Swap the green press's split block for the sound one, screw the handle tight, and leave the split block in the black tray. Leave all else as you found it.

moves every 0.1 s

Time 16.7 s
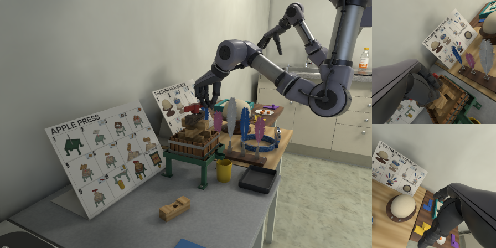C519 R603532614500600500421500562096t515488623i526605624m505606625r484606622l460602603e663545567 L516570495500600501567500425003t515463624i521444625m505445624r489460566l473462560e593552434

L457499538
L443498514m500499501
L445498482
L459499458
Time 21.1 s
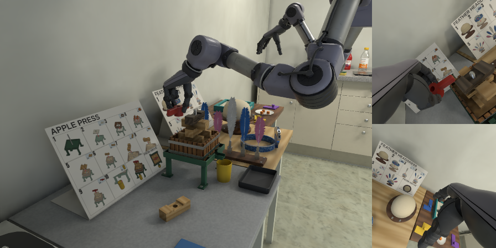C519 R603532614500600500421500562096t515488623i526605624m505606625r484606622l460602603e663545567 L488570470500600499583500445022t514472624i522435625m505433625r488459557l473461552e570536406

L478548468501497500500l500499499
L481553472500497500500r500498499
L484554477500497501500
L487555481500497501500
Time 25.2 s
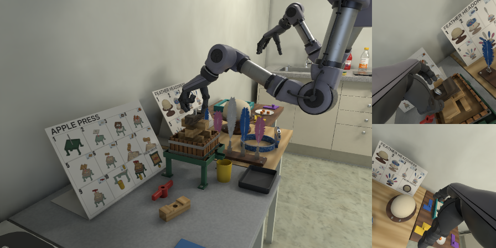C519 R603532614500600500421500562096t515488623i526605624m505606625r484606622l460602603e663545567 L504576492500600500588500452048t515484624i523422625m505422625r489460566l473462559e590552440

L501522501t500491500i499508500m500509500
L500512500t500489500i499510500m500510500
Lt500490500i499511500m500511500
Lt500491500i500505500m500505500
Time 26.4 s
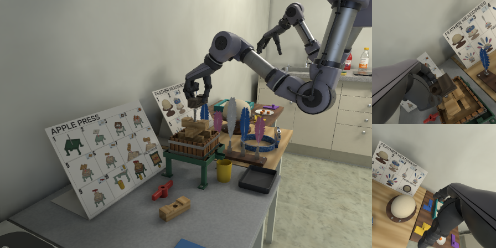C519 R603532614500600500421500562096t515488623i526605624m505606625r484606622l460602603e663545567 L508563491499600500587501451027t514474624i522432625m505432625r489460560l473462555e589552441

L535494488500504499500
L542508486500505499500m500520491r500499497l500499498
L545525486500507500500
L544537486500508500500
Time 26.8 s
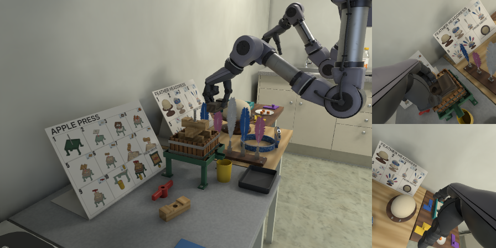C519 R603532614500600500421500562096t515488623i526605624m505606625r484606622l460602603e663545567 L526570485499600500583501444027t514474624i522432625m505432625r488459557l473461553e607552434

L542544486500508499500r500499499l500499498
L539546487500509500500
L538549488500509500500
L537551488500509500500
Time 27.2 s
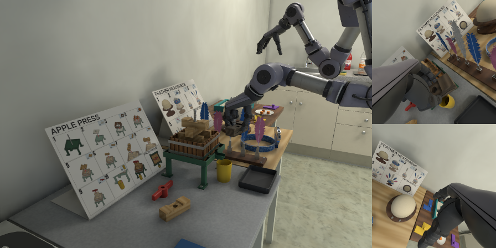C519 R603532614500600500421500562096t515488623i526605624m505606625r484606622l460602603e663545567 L543590480500600500574500433027t514474624i522432625m505432625r488458556l472460551e629547425

L534552488500509500500
L532552489500508500500
L530551490501507500500
L527549491501506500500
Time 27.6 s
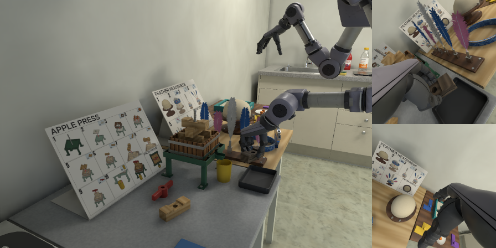C519 R603532614500600500421500562096t515488623i526605624m505606625r484606622l460602603e663545567 L558614475499600500566500425027t514474624i522432625m505432625r488458556l472460551e640541421

L520539493
L513527496500502499500
L506513498
L501504499
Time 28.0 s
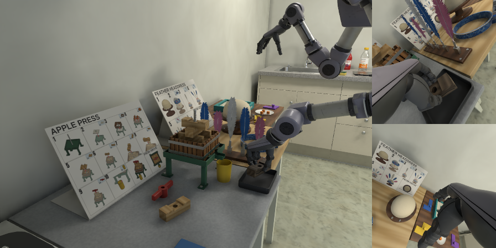C519 R603532614500600500421500562096t515488623i526605624m505606625r484606622l460602603e663545567 L563624473500600500564500423027t514474624i522432625m505432625r488458556l472460551e641541420

L500500500
hold
L499501500
L498508500
L497515499
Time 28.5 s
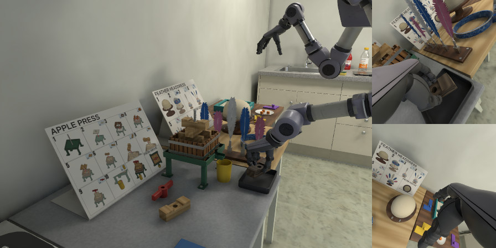C519 R603532614500600500421500562096t515488623i526605624m505606625r484606622l460602603e663545567 L562625474500600500564500423027t514474624i522432625m505432625r488458556l472460551e640541421

L498518499
L499518500500500501500t505470489i499516495m500516494r500499500
L500511500t501489498i500505499m500506499
L500505500t500501500i500499500m500499500r500501500
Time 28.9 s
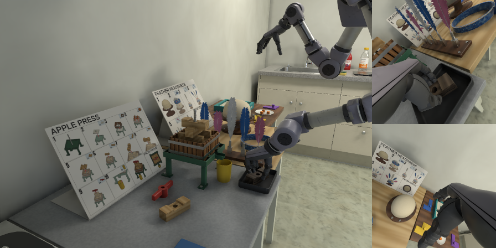C519 R603532614500600500421500562096t515488623i526605624m505606625r484606622l460602603e663545567 L562632473499600500564501423028t515475624i522431625m505431626r488457556l472460551e637543422

Lr500501500
Li500499500
Lt500500499i500499500m500499500
Lt500502500i500497500m500497500
Lt500507500i501494500m500493500r500501503l500501502
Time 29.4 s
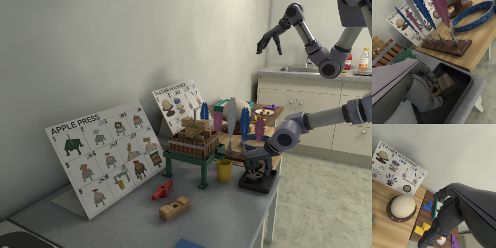C519 R603532614500600500421500562096t515488623i526605624m505606625r484606622l460602603e663545567 L561633473499600500563500423034t514477624i523429626m505429626r488458556l472460551e637543422

Lt500508500i501493500m500493499r500501505l500501504
Lt500505500i500496500m500496500r500500507l500501504
Lt501500500i500501500m500501500r500501506l500501505
L500493500t501502500i500498500m500498500r500501505l500501504
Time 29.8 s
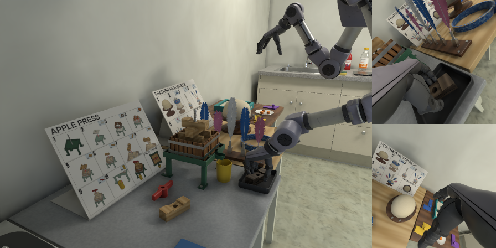C519 R603532614500600500421500562096t515488623i526605624m505606625r484606622l460602603e663545567 L561633473499600500563500423046t515484624i523423626m505423626r489459563l473462556e637543422

L500483500l500501504
L497474497t500502500
L491470493
L477471483
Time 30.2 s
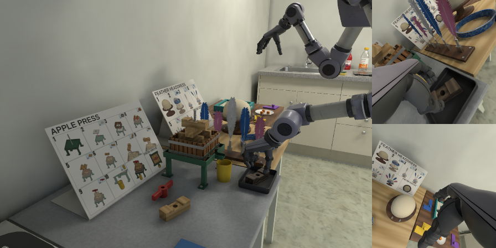C519 R603532614500600500421500562096t515488623i526605624m505606625r484606622l460602603e663545567 L560622472499600500564501423050t515486624i523421626m505421625r489460566l473463560e639541418

L464475474500499500500
L454482468500498500500
L451490466500498499500
L449498466500498500500
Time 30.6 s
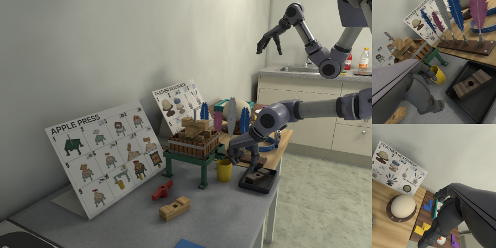C519 R603532614500600500421500562096t515488623i526605624m505606625r484606622l460602603e663545567 L541615459500600500565500424050t515486624i523421626m505421625r489460566l473463560e619537398

L448503467500498501500
L450506468500498500500
L447508467500498500500
L447509469499498501500
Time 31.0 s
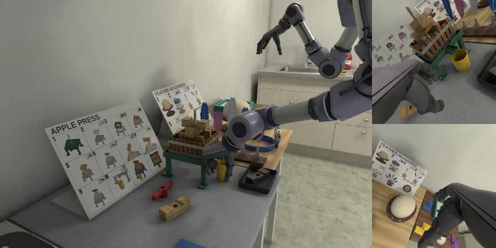C519 R603532614500600500421500562096t515488623i526605624m505606625r484606622l460602603e663545567 L518617444500600500567500426050t515486624i523421626m505421625r489460566l473463560e596531389

L448510471499498501500
L449509472500498500500
L448508472500498500500
L456506478
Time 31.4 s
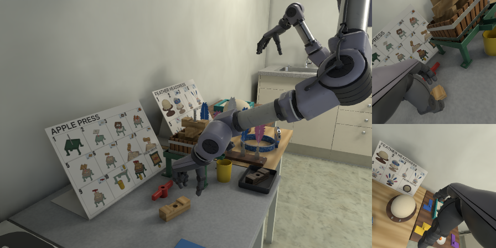C519 R603532614500600500421500562096t515488623i526605624m505606625r484606622l460602603e663545567 L495621431500600500569500428050t515486624i523421626m505421625r489460566l473463560e578530393

L469505485
L483504491
hold
hold
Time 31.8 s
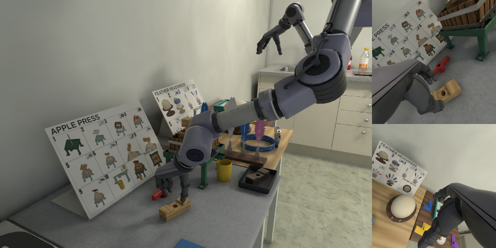C519 R603532614500600500421500562096t515488623i526605624m505606625r484606622l460602603e663545567 L486622426500600500570500428050t515486624i523421626m505421625r489460566l473463560e570531398

hold
hold
L498512502500499501500
L498524504t500498500i500502500m500502500
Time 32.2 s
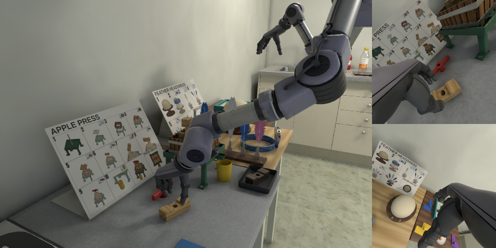C519 R603532614500600500421500562096t515488623i526605624m505606625r484606622l460602603e663545567 L486624426499600500570500429050t515486624i523421626m505421625r489460566l473463560e569532400

L500527505t500494500i499505500m500505500
L500523501t500491500i499509500m500509500
L500513499t500489500i499510500m500510500
L500504500t500490500i499511500m500511500
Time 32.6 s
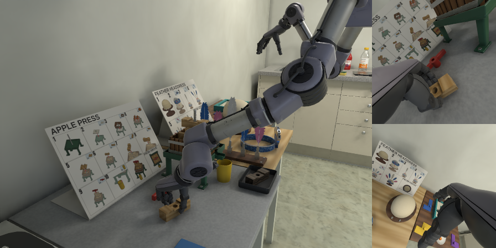C519 R603532614500600500421500562096t515488623i526605624m505606625r484606622l460602603e663545567 L486634428499600500570501429033t515477624i523429626m505429625r489460566l473463560e566535409

Lt500503500i499506500m500505500
Lt501488497i499507498m500506497r500500499l500500499
L501499499t503471490i499513495m500511494r500500497l500500497
L500489500t505458482i499517493m500516492
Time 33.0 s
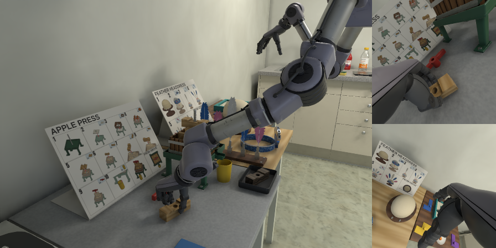C519 R603532614500600500421500562096t515488623i526605624m505606625r484606622l460602603e663545567 L486634427499600500570501429029t515477624i522433625m505433625r489460565l473463558e566535409

L499476502499499500500t504461484r500500497l500500497
L502462508499498500500t504461484i498521493m500518493r500500497l500500498
L505452517500497500500l500500498
L507446526501495500500t505462484m500519492r500500497l500500498
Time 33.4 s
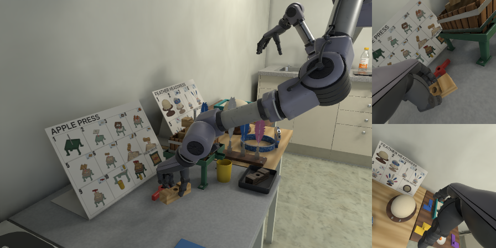C519 R603532614500600500421500562096t515488623i526605624m505606625r484606622l460602603e663545568 L487618431499600499572500431027t514475624i522433625m505432625r489460561l473463555e573531396

L508447531501494500500
L509449534501493500500r500499497l500499498
L509449536501493500500
L509450539501493499500
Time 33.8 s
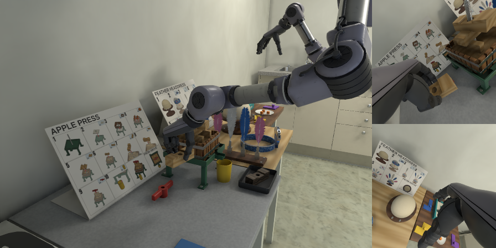C519 R603532614500600500421500562096t515488623i526605624m505606625r484606622l460602603e663545567 L491595446499600499579501438027t514475624i522433625m505432625r488459558l473462553e576526388

L509452540500492499500r500499499l500499498
L510453541500492500500
L511456542500493500500
L512460544500493499500t506462484r500499499l500499499
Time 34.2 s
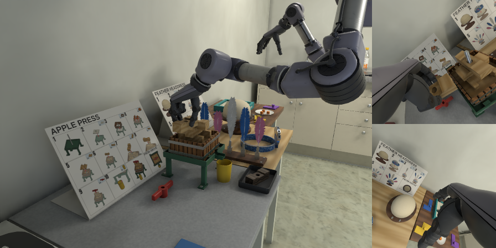C519 R603532614500600500421500562096t515488623i526605624m505606625r484606622l460602603e663545567 L495574464499600499586501448027t514475624i522433625m505432625r488458557l472461551e576532396

L512466548500494499500
L513479551500495500500
L513493550500496500500
L512503542
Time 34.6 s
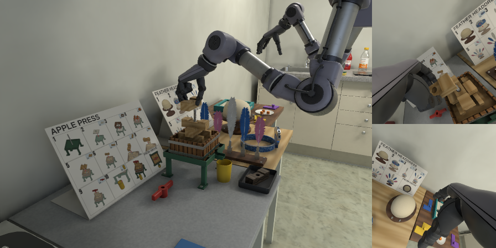C519 R603532614500600500421500562096t515488623i526605624m505606625r484606622l460602603e663546567 L501564485499600500590501456027t514475624i522433625m505432625r488458556l472460550e583549430

L508508529499499499500
L505506514
L502502506500500500500
hold
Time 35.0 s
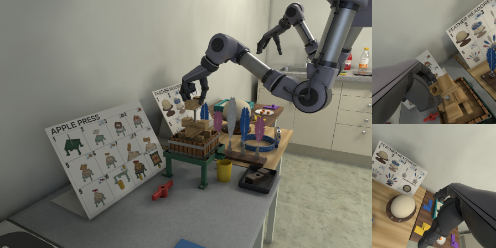C519 R603532614500600500421500562096t515488623i526605624m505606625r484606622l460602603e663545567 L503566492500600499590500457027t514475624i522433625m505432625r488458556l472460550e588552444

hold
L501508499
L502516499501500499500
L502522499
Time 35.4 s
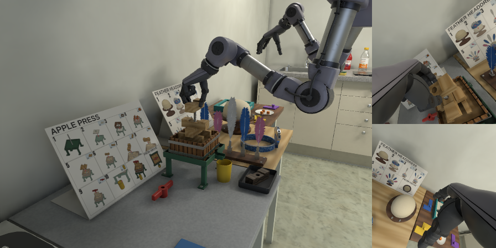C519 R603532614500600500421500562096t515488623i526605624m505606625r484606622l460602603e663545567 L503570492500600500590500457027t514475624i522433625m505432625r488458556l472460550e589552443

L501524500t507461483r500499500
L500522500
L500517500t505470489i499516495m500514494
L500509500t500489498i500506499m500505499r500501500
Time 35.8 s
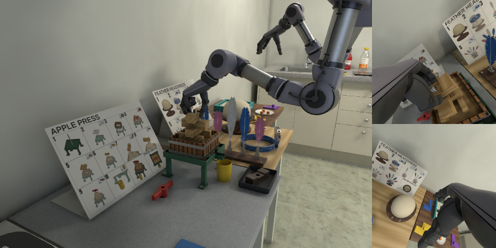C519 R603532614500600500421500562096t515488623i526605624m505606625r484606622l460602603e663545567 L503579492501600500590500457028t516475624i522432625m505432625r488457556l472460550e592552442

L500504500t498500500i500500499m500499500
L500501500t498501500i500499500
Lm500499500
Lt500500499i500499500m500499500
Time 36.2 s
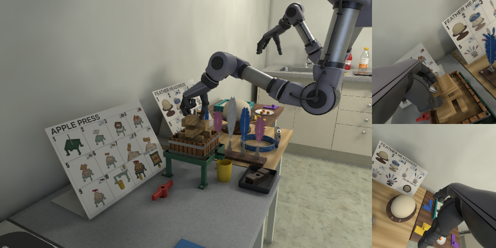C519 R603532614500600500421500562096t515488623i526605624m505606625r484606622l460602603e663545567 L504580492500600500590500457032t514478624i523430625m505430625r488458556l472460550e593552442

Lt500502500i500497500m500497500
Lt500506500i501493500m500493500r500501503l500501503
Lt500507500m500493500r500501505l501502505
Lt501504500m500496500r500502507l501502507
Lt501500500i500499500m500499500r500501506
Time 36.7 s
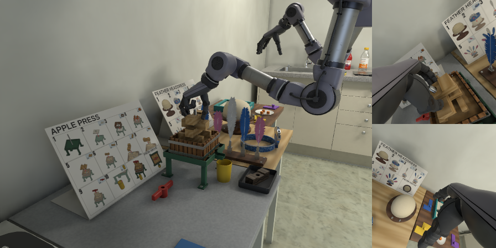C519 R603532614500600500421500562096t515488623i526605624m505606625r484606622l460602603e663545567 L504580492500600500590500457045t515484624i523424625m505423625r489459561l473462555e593552442

L500493500m500501500r500501505l500500504
L499484500i500501500r500500503
L497477497
L495474493
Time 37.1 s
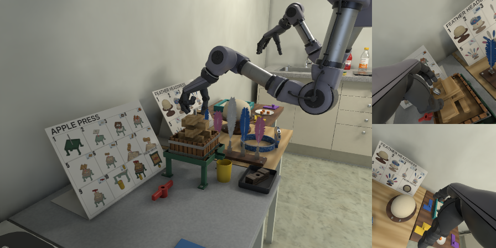C519 R603532614500600500421500562096t515488623i526605624m505606625r484606622l460602603e663545567 L503574492500600500590500457043t515483624i523424625m505424625r489460566l473462559e590552441

L489479484500501500500
L482487475
L478502468
L476517465
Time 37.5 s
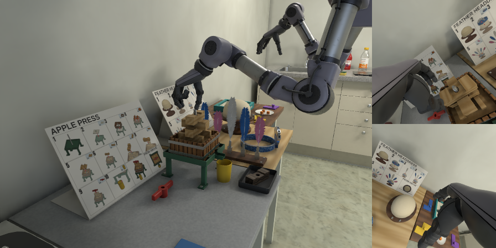C519 R603532614500600500421500562096t515488623i526605624m505606625r484606622l460602603e663545567 L496569482500600500590500456043t515483624i523424625m505424625r489460566l473462559e580548426

L476531466500501500500
L478541468
L481547471500502500500
L482550473
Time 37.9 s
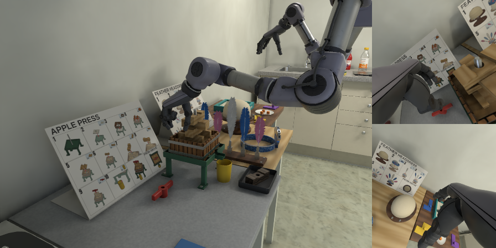C519 R603532614500600500421500562096t515488623i526605624m505606625r484606622l460602603e663545567 L487585468501600500589499454043t515483624i523424625m505424625r489460566l473462559e576541412

L482552474501501501500
L483551475501501501500
L485550477500501501500
L486549480
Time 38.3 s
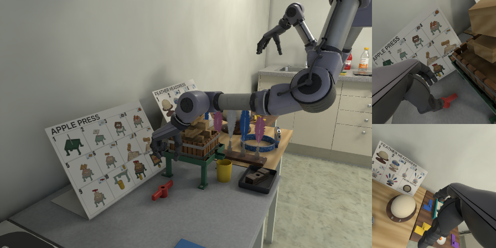C519 R603532614500600500421500562096t515488623i526605624m505606625r484606622l460602603e663545567 L479608456501600501588499453043t515483624i523424625m505424625r489460566l473462559e573541414

L489542484
L492530489
L496518495
hold
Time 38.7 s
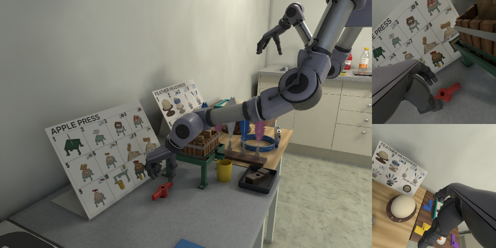C519 R603532614500600500421500562096t515488623i526605624m505606625r484606622l460602603e663545567 L475622451500600501588500453043t515483624i523424625m505424625r489460566l473462559e568542421

hold
hold
L500495497500501500500
L498489495
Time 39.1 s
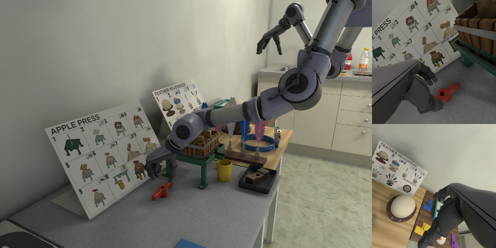C519 R603532614500600500421500562096t515488623i526605624m505606625r484606622l460602603e663545567 L475621450500600500588500452043t515483624i523424625m505424625r489460566l473462559e569542420

L496491500
L495498508500501500500
L498508508
L502517503499501500500
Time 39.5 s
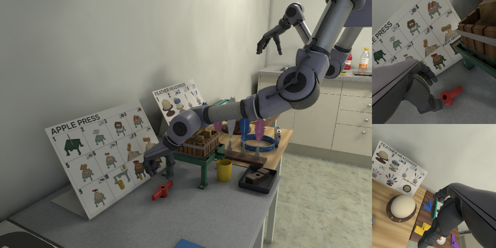C519 R603532614500600500421500562096t515488623i526605624m505606625r484606622l460602603e663545567 L473620452500600500587500451043t515483624i523424625m505424625r489460566l473462559e567541422

L505525499
L504526497500501501500t500499500i500502500m500502500
L502524497t500495500i499506500m500505500
L501518498t500492500i499509500m500508500
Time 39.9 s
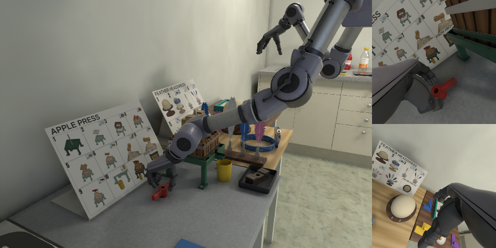C519 R603532614500600500421500562096t515488623i526605624m505606625r484606622l460602603e663545567 L475631451500600500587500450040t515481624i523427626m505426625r489460566l473462559e565542428

L500509500t500490500i499510500m500510500
Lt500490500i499506500m500505500
L500501500t500497500i500501500m500505500
Lt501488497i499508498m500506498r500500499l500500499
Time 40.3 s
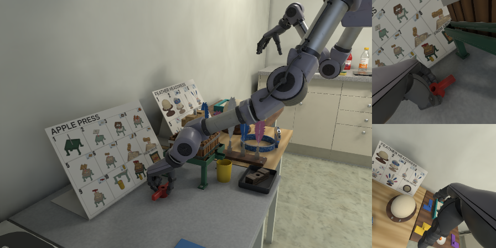C519 R603532614500600500421500562096t515488623i526605624m505606625r484606622l460602603e663545567 L475633451499600500587500450026t515474625i522433626m505434626r489460566l473462559e564542430

Lt502474490i499516494m500513494r500500497l500500497
L501499500t504462483i498522492m500518491
L500491500t503470488i499517494m500514493r500500497
L499479500500501500500t503475491i499514495m500511495r500500497l500500498
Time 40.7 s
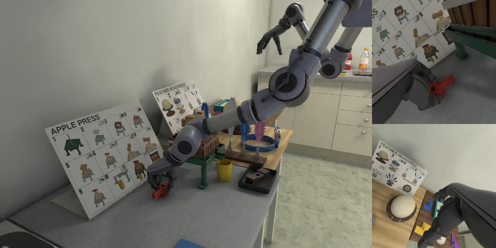C519 R603532614500600500421500562096t515488623i526605624m505606625r484606622l460602603e663545567 L475631451500600500587500450022t514472624i522435625m505435625r489460562l473462556e565542429

L500464501500502500500l500500498
L503452502500503500500t504474491i499515495m500512495r500500497l500500498
L506446504500504500500t504472489i499516494m500513494r500499497l500499498
L508443507500506499500t504469488i499518494m500515494l500499498
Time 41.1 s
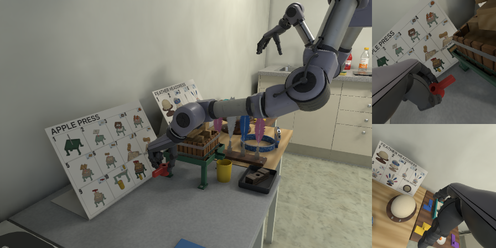C519 R603532614500600500421500562096t515488623i526605624m505606625r484606622l460602603e663545567 L477610452499600499584500446023t515473624i522435625m505435625r488459558l473462554e571540415

L510443511501507499500t504468487r500499498l500499498
L512445513501507499500r500499498l500499498
L515447516500507499500t504469487m500515493
L517447519500508500500t504470488r500499499l500499499
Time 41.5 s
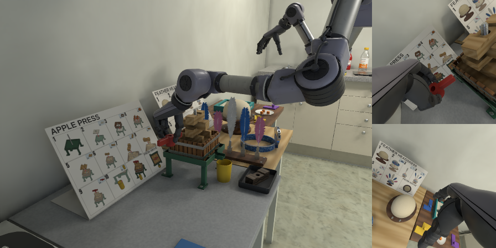C519 R603532614500600500421500562096t515488623i526605624m505606625r484606622l460602603e663545567 L483586458499600499578500437022t515472624i522434625m505435625r488458556l472460551e571533401

L519451525501508500500
L521456530501508499500
L524465539501507499500t504471489i499517494m500514494
L526475544500506499500
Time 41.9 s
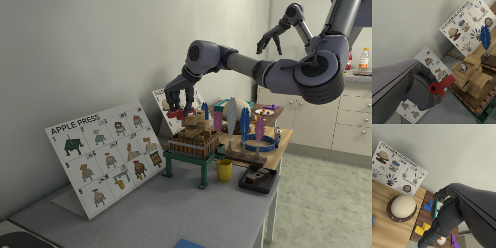C519 R603532614500600500421500562096t515488623i526605624m505606625r484606622l460602603e663545567 L493569473499600500571500429022t515472624i522434625m505435625r488458556l472460551e569532400

L527485548500506499500t504472489r500499500
L525491546500505500500m500513494
L520496536500503500500
L513499524500502499500
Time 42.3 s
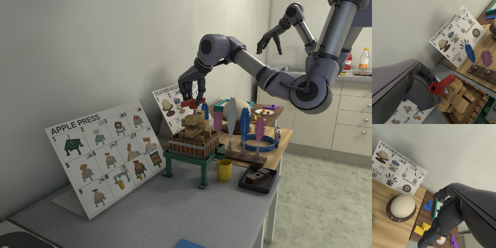C519 R603532614500600500421500562096t515488623i526605624m505606625r484606622l460602603e663545567 L503566490500600500566500425023t516472624i522434625m505435625r488457556l472460551e577546424

L506499512
hold
hold
hold
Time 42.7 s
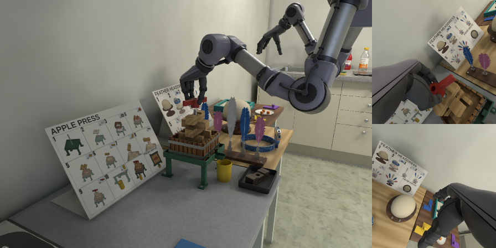C519 R603532614500600500421500562096t515488623i526605624m505606625r484606622l460602603e663545567 L504566492500600500566500425023t516472624i522434625m505435625r488457556l472460551e579548429

L500505500
L500510499
L501510499501501500500
L500508500t502478493i499513496m500510496
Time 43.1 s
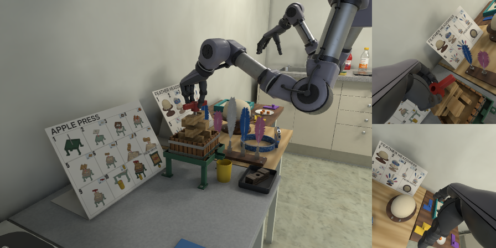C519 R603532614500600500421500562096t515488623i526605624m505606625r484606622l460602603e663545567 L504570492500600500565500424023t516472624i522434625m505435625r488457556l472460551e580548428

L499506500t501492498i500504499m500504499
L500503500t500501500i500499500m500499500
hold
Li500499500m500499500
Lt500500499i500499500m500499500
Lt500502500i500497500m500497500
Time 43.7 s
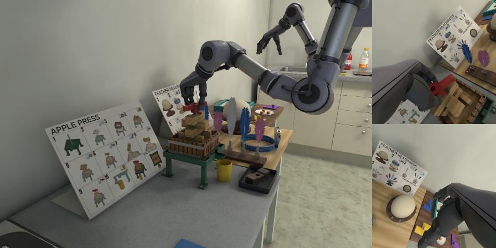C519 R603532614500600500421500562096t515488623i526605624m505606625r484606622l460602603e663545567 L504571492500600501565500424027t515475624i522432626m505433625r488457556l472460551e581548428

Lt500507500i501493500m500493500r500501503l500501502
Lt500507501m500491500r500502506l500502505
L500497500t500505500m500495500r500503507l501502506
L500491500t500501500i500499500m500499500r500502506l500501505
